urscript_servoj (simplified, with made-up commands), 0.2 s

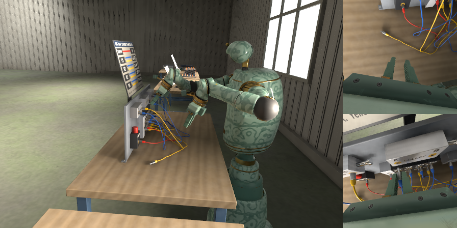R joints 85 -1 -63 78 80 -123 105, 599 40 1097, 58 1 -82, 0 -100 -1, 13. L joints 94 90 -76 138 114 -91 54, 384 327 1067, 38 -15 -91, -37 -93 0, 25. Torso joints 332. Base. Camera 390 1470 1429, 6 -96 -27, -100 -8 4
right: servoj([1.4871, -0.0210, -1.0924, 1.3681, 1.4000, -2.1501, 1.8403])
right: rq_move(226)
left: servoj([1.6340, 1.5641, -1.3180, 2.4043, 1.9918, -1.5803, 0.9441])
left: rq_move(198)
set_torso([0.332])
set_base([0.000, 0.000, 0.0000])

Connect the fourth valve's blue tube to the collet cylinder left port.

right: servoj([1.4953, -0.0317, -1.0835, 1.3083, 1.3673, -2.1017, 1.7764])
right: rq_move(255)
